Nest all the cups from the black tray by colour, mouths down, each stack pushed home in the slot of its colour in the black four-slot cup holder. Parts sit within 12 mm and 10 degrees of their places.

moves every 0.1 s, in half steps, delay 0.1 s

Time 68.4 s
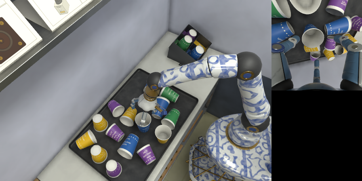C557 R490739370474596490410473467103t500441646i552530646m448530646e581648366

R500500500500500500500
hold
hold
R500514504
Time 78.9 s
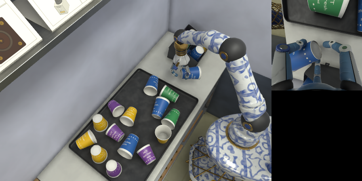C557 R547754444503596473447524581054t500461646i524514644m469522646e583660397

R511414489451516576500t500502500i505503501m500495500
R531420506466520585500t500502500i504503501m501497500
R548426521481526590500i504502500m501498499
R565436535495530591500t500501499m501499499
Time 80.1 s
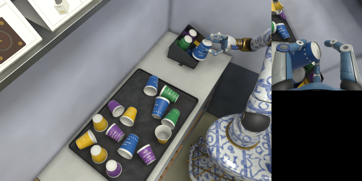C557 R583714467402483508516449585057t500461646i528516645m468520646e634664409

R518520529515524515500t500502500i503502501
R503514512m500497500
Ri502501500m501498499
Rt500501499i502501500
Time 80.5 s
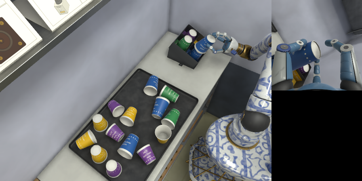C557 R589717475408468524539442571059t500461647i530517646m467519647e639670413

Rt500501500
R500502500m501499500
R494516504500502496500
R489532509499502492500
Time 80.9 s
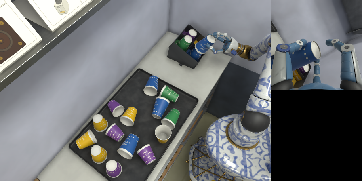C557 R589717475408468524539442571061t500460647i532518646m466519646e639670413

R483550513
R477562516500500496500e504542532
R473568516
R475566516
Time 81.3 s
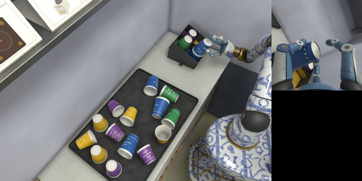C557 R585727477408471525538441571061t500460647i532518646m466520647e639676418

R479558516
R481552513t500501500m501499500
R487536509t500501500
R492522505t500499500m499499500
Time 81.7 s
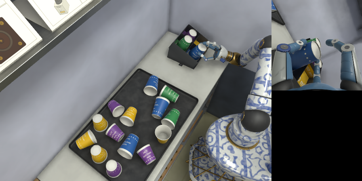C557 R581739481407471525538440571062t500460647i532518646m466521647e638687425

R494514502t500499500i501501500m499499500
R496510502t500498500i502501500m498499500
Rt500498500i503502500m498499500
Rt500495499i507504500m495501499
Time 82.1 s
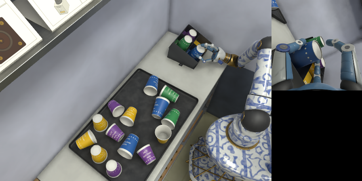C557 R579743482408472525538441571065t500458647i533519646m465523647e638690426

Rt500489499i511506500m489504499
Ri510506500
R502496500t500495500m494503500
R508478493m499501500
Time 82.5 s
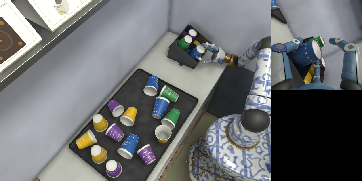C557 R579743482407472526538441571085t500448646i542524646m456525646e638690426

R513454487498498500500
R512428473492492497500
R499418460481484491500
R454440445463466483500
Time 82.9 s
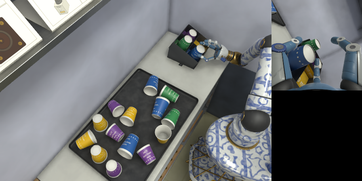C557 R581734479407474524535442573089t500447646i545526646m454526646e638681422

R409472437444452472500t500498500i502501500m498501500
R377498433433448459500
R365512432432450451500
R360516430436458443500
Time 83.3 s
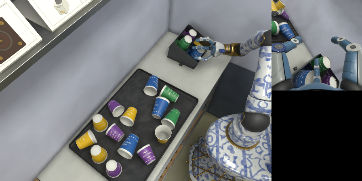C557 R565728465400497500501471596091t500446646i546527646m453527646e626666413

R360518430443466436500
R358516428453476431500
R361516432463484429500
R365516432471492430500
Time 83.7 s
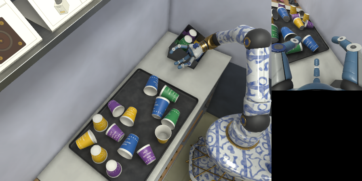C557 R535733449412534467473520594093t500445646i547527646m453527646e606661408

R365516432481500433500
R367516434491506436500
R369516432498510442500
R369516432506516447500
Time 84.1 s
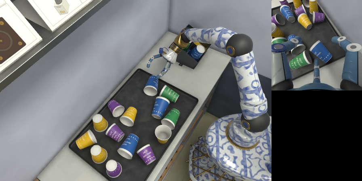C557 R507737434438566457487545588093t500445646i547527646m453527646e586660400

R368516430513520455500
R366516428521524462500
R364520428526528470500
R370524429527528482500
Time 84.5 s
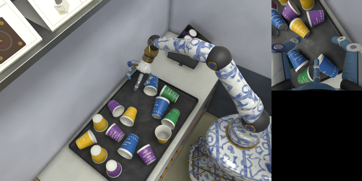C557 R483741421458584466510541591093t500445646i547527646m453527646e565666389

R385530438523526492500
R421532458516518497500
R454532479510510499500
R482520495
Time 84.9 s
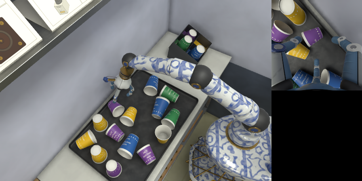C557 R456748406466593489532522592093t500445646i547527646m453527646e549676377

hold
R502502500500500502500
R502500500
hold
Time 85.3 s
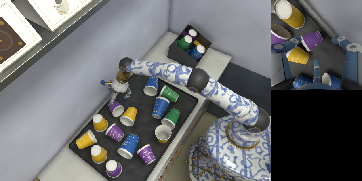C557 R453750406466594492534520592093t500445646i547527646m453527646e547678375

R498502500t500501500i498499500m501499500
R494516500500506500500t500502500i499500500
R488534499500514500500
R484550499500514500500
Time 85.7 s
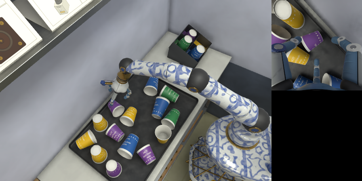C557 R453752406465593492535520591091t500446646i546527646m453527646e547679375

R480558499500512500500t500503500i497498500m503499500
R478558498t500508500i492495500m508496500
R480552495t500503500i498499500m503499500
R486538497t500504500i494496500m506497500
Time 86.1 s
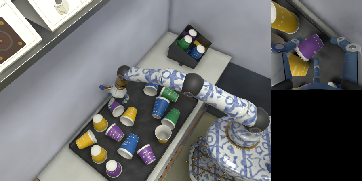C557 R449763405465594495543520588084t500450646i543525646m456525646e542685375

R492524499i498499500m502499500
R496512500t500505500i496497500m504497500
Rt500505500i497498500m504497500
Rt500501500i498499500m502499500
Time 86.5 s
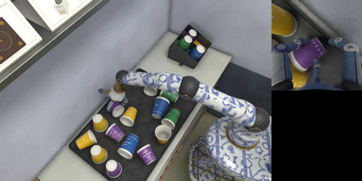C557 R447769405465594495543520588075t500454646i539522646m461523646e540690375

Rt500504499i495497499m506496499
R500494500t500507498i491495498m510494498
R502474500t500509499i490494498m511493498
R508450503500498498500t500510499i491495499m511491498
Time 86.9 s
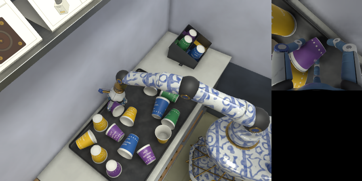C557 R447769405465593495542521588067t500457646i533519645m464522646e540690375

R529418514494494494500m509490498
R556398524487486489500t500507499i500500501m504491499
R589406538479478490500t500505499i504502501m501492499
R612432546471470494500t500503500i505503501m500493500
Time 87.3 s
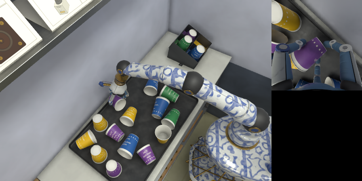C557 R453753408468594490539523589058t500459646i525515645m467523646e545683378

R624456551464468505500t500502500i505503501m500495500
R626470551463466517500i504503501m501497500
R628478549466466531500t500502500i503502501m502499500
R628486549471468542500t500501500i503501501m502499500
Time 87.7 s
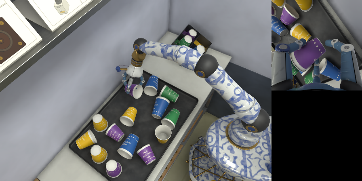C557 R477742417470588464517543589063t500458647i531518646m464520647e560672391

R624492547480472554500i502501500m501499500
R622498545487476563500
R621506541497480568500
R621512541507484574500
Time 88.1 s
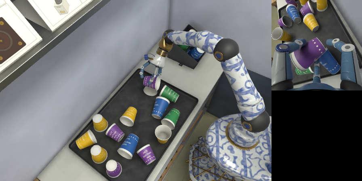C557 R502739426450566445481554582066t500458647i534519646m464521647e580665403

R619518539518490577500i501500500
R621524539528494578500
R623530535542498579500
R625536533552504580500
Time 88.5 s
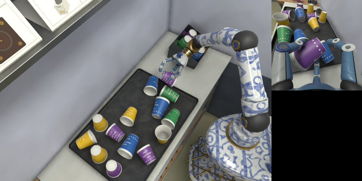C557 R527742435424538447452523585066t500458647i534520646m464521647e601666412

R616540529560508574500m501499500
R602542525559510562500
R567536515543508539500
R535526507524504520500
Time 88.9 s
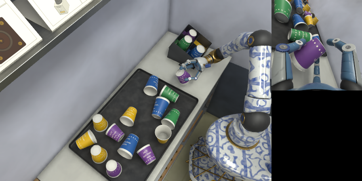C557 R551749442408511462461462584066t500458647i534520646m464521647e622676421

R512516501511500507500
hold
R500500500
hold
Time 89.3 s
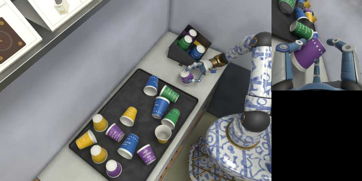C557 R556753443407507465467449579066t500458647i534520646m464521647e627680424

R500502500
R498510502502500500500
R498518504504500502500
R498526502
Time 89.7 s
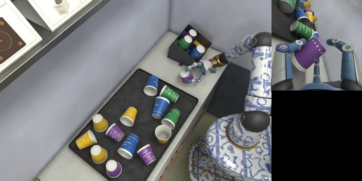C557 R555754443407507465466449579066t500458647i534520646m464521647e627680424

R500528500
R500524500
R500516500
R508514503
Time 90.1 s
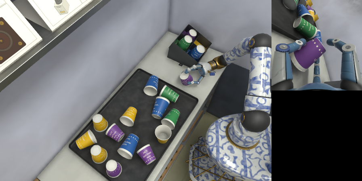C557 R555759444407507465467448579066t500458647i534520646m464521647e627685427

R519514507t500501500
R523514506t500501500m500499500
R521514507t500499500m499500500
R512510505t500498500i501501500m499501500
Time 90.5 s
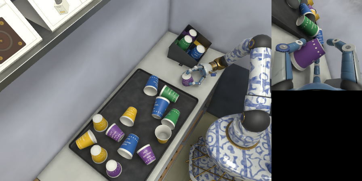C557 R558762445407507465467448579066t500458647i534520646m464521647e628688428

Rt500497500i502501500m498501500
R500502500t500497500i503502500m497501500
Rt500495500i507504500m495503500
Rt500490500i511506500m491505500
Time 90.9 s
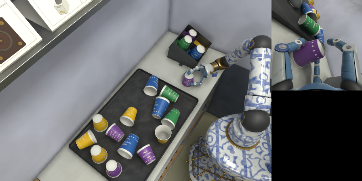C557 R560764446407507465467448579071t500455647i536520646m462523647e629689428

Rt500491500i510506501
hold
Ri503502500
Rt500502500i498499500m501499500
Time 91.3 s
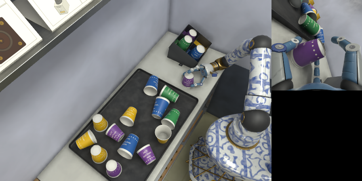C557 R560764446407507465467448579092t500446647i547527647m454527647e629689428

Rt500504500i495497500m504497500
Rt500502500i499499500m501499500
Rt500502500i497499500m503498500
R500500500500500498500t500497500i503502500m497502500
R498498500503500490500
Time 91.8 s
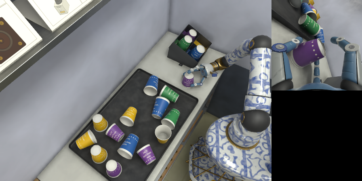C557 R560764446407507465467448579087t500448647i544525647m455526647e629689428

R496496498510500475500
R494492496519500453500
R490492497525500434500
R490490497530500420500
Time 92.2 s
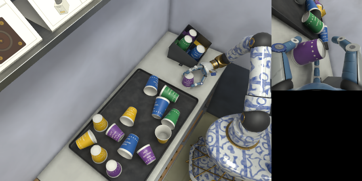C557 R559764445410526466457450575093t500445647i547527647m453527647e624679423

R490490499532500413500
R492490501532500411500
R494490502534498411500t500503500i498499500m502499500
R494488502534498413500t500508500i493496500m507496500
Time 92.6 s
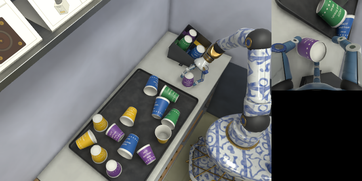C557 R558764445442578478432468566093t500445647i547527647m453528647e606657403

R494488502530500422500t500512500i490494500m510494500
R494490504524500442500t500511500i490494500m510494500
R496494502515500461500t500512500i490494500m510494500
R500498500t500504500i497498500m504498500
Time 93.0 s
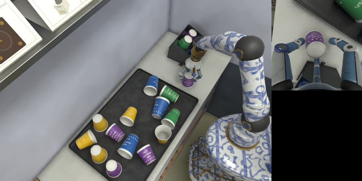C557 R558763446490599497422494562072t500457647i538522647m461522647e591651388

R500500500501500492500t500505499i494496499m506496499
Rt500503500i497499500m502498500
Rt500501500i499499500m501499500
Rt500504499i495497499m505497499
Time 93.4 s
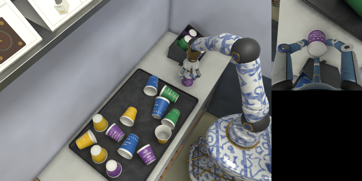C557 R559762446499600500421500562057t500464647i532518647m468518647e588652387

Rt500502500i498499500m502499500
R500486502500502500500t500503499i497498499m503499499
R502462504t500505499i493496498m507496498
R507432516502508502500t500507498i491495497m509495497
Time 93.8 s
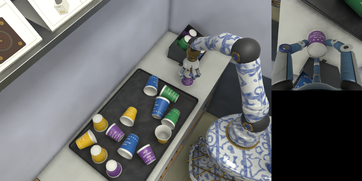C557 R559760446500600500422500562054t500466646i531518647m469518646e588652386

R517402535502520506500t500506499i492496498m507496498
R524382554503532510500t500505499i493496498
R531374570503538512500m506497499
R536376582501542514500t500504499i494497499
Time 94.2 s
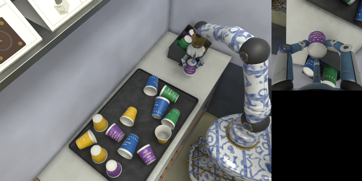C557 R562739455495600503433495574052t500466646i530517646m470517646e594648382

R539382589501546518500m505497499
R543394597503550520500
R548404609506552522500
R551436621504554526500
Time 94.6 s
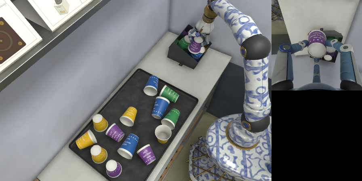C557 R570714474483598508463487592052t500466646i529517646m470517646e596650388

R554474636504556528500
R544520637506552528500
R527564624506542526500
R511578591505530518500
